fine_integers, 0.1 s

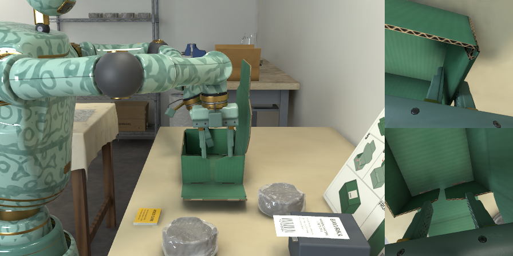R 588 -134 88, 6 2 -100, 100 -1 6, 55. L 574 108 44, 34 0 -94, -1 100 0, 16. Base. Camera 555 -1177 418, -3 97 -25, 100 3 0
58846,-13440,8759,22167,21890,849,5516,57378,10824,4438,-178,27961,40,1579,0,0,0

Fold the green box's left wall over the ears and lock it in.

58919,-13583,7441,22251,21938,577,5643,57588,10931,3394,-128,28025,59,1257,2,4,0
